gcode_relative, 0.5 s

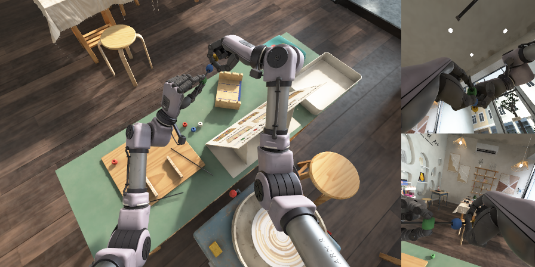R 683 -35 354, 11 65 -75, 72 47 51, 0, tips 15 39 108, 21 51 109, 5 44 68, -12 41 59, -27 39 54. L 606 1 360, 64 -76 9, -5 -17 -98, 9, tips 15 -28 124, 21 -59 126, 5 -44 66, -12 -41 59, -28 -39 53. Base. Head 0 65. Camera 221 0 806, 43 0 -90, 0 -100 0

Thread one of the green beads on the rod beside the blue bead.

T2 G91 G1 X2.7 Y-0.9 Z-0.1 A0.0 B0.0 C0.0 S0.0
T2 M100 (thumb) 0.3 1.2 -0.1
T2 M100 (index) 0.9 -1.1 0.7
